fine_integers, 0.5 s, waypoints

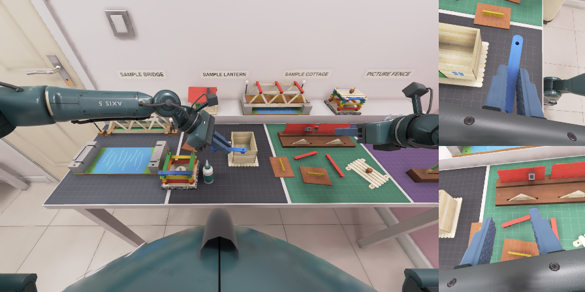R 464 -373 209, 75 15 -64, 20 -98 0, 44. L 442 -21 161, -5 -73 -68, -100 8 -1, 13. Base. Head 0 46. Camera 110 0 512, 69 0 -72, 0 -100 0
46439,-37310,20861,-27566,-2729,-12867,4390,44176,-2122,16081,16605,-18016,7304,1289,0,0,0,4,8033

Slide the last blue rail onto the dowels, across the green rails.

46430,-37314,20862,-27576,-2725,-12867,4390,47455,13825,13076,17242,-17625,7556,792,-2,-4,0,-3,8034
